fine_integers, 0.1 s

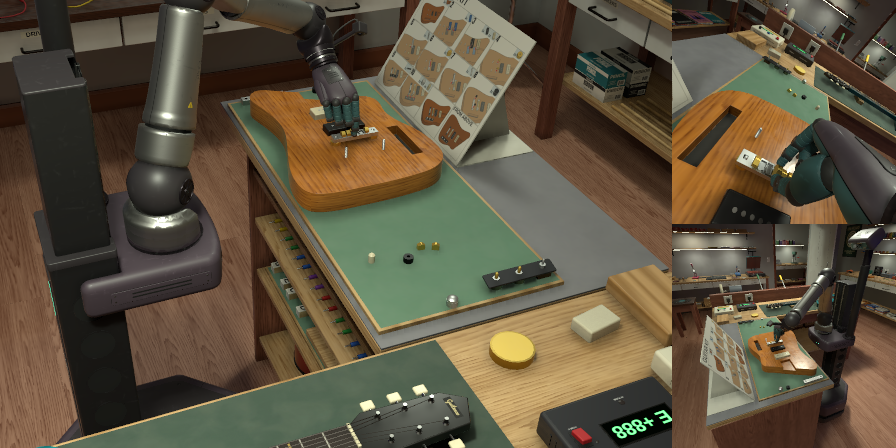R 487 115 945, 16 -13 -98, -4 -99 13, 3, tips 15 33 124, 16 59 126, 6 44 68, -10 41 61, -22 40 55. Base. Camera -184 -1321 1831, 33 74 -58, 92 -39 2
48653,11450,94461,30012,-415,2421,272,1529,3337,12432,1623,5859,12576,621,4360,6818,-995,4109,6093,-2182,4011,5532,0,0,0

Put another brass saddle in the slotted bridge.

48644,11402,94338,30010,-420,2403,131,1429,3337,12432,1623,5759,12576,614,4351,6796,-1001,4121,6069,-2156,4016,5540,-10,-4,-1
